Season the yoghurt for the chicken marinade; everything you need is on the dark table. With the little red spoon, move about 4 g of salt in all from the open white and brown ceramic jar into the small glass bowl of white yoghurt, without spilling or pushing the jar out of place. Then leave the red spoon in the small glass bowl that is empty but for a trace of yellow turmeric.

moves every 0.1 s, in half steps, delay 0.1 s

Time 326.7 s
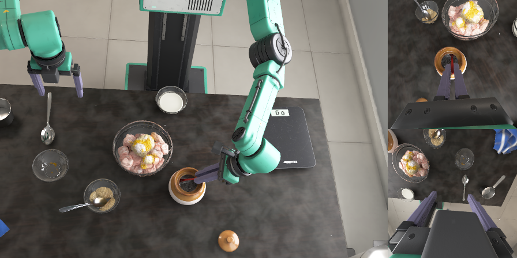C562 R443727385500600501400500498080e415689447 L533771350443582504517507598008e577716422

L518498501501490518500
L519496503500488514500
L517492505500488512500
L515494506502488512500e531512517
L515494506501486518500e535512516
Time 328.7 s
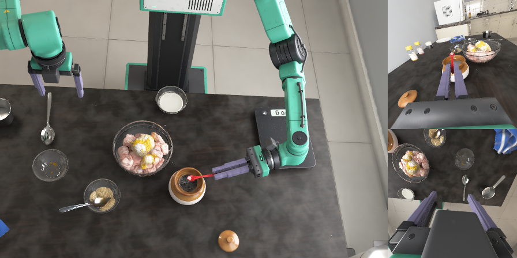C562 R443727385500600501400500498080e415689447 L544768353405518473474508596008e596736440

L498498502
L496496503
hold
hold
hold
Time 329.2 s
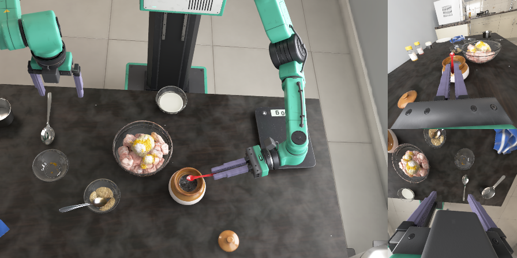C562 R443727385500600501400500498080e415689447 L543768352405518473474508596008e597737441

L501500504498500502500
L501500504499500506500
L500502502498500511500
L500504502496500513500
L498506502495500517500
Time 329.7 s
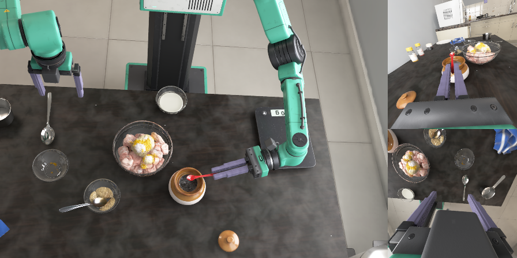C562 R443727385500600500400500498080e415689447 L544768353405514473474508596008e595737440

L497504505495502517500
L493500519498508511500
L492498538500514502500
L494496550500518498500
L493494556499520496500
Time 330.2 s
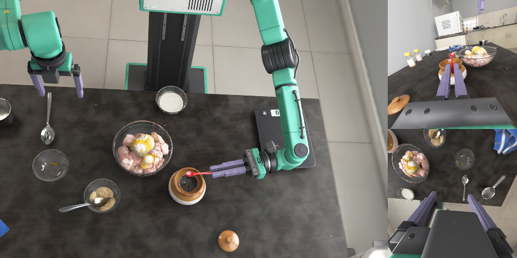C562 R443727385500600501400500498080e415689447 L542770356402503478478507597008e590736436

L492496558501522496500
L489496557501522496500
L491498554499522496500
L491500554499522496500
L489502557500522498500
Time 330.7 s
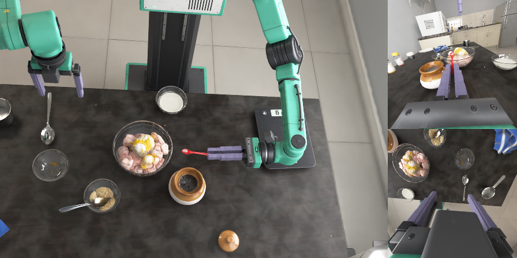C562 R443727385500600501400500498080e415689447 L540769370400507497498508600008e595739442

L489502555500522498500e509498505
L489504553499522496500
L489506555499522494500
L489508555499522494500
L487508553499522494500
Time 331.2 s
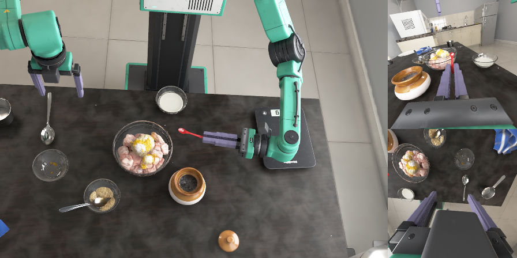C562 R443727385500600501400500498080e415689447 L537771386402511519520508598008e598740445

L486508551499522494500
L487508553497520492500
L487510553497520492500
L487512553496520490500
L486512551494518487500
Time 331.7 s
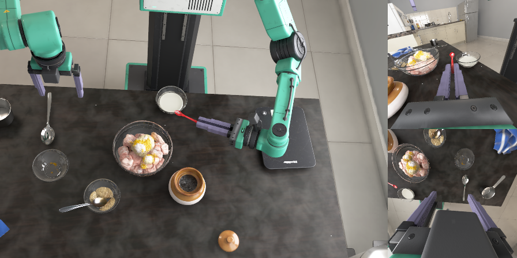C562 R443727385500600501400500498080e415689447 L534774398408517535537508593008e600741448

L488508551491516481500
L491504544488510476500
L494502537485504472500
L496496525483500470500
L498492514483500468500
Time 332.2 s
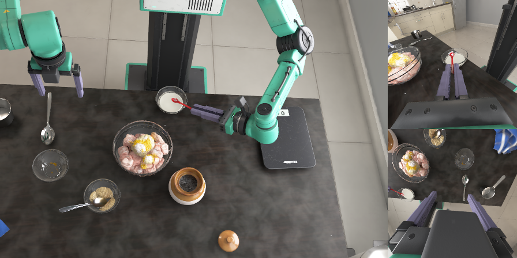C562 R443727385500600501400500498080e415689447 L531776410418538542549508587008e606740453

L497490507483500468500
L496490503483500468500
L496488503483500468500
L495486505483500468500
L493486507483500468500
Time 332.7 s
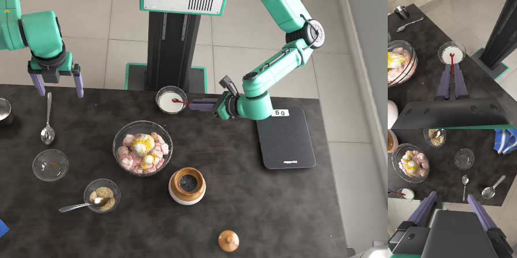C562 R443727385500600501400500498080e415689447 L530774412434567533551507586008e611734454

L491484508483500468500
L489484508483500468500
L489484508484500466500
L487482508484500466500
L486482511483500468500
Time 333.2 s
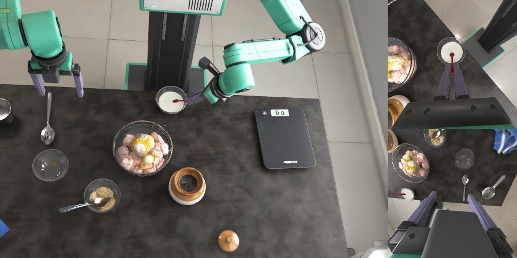C562 R443727385500600501400500498080e415689447 L527770413458588520553505585008e609732448

L486484511481500469500
L486486511483500468500
L487488508487500474500e465484459
L491492508491500481500e477480469
Le489488484
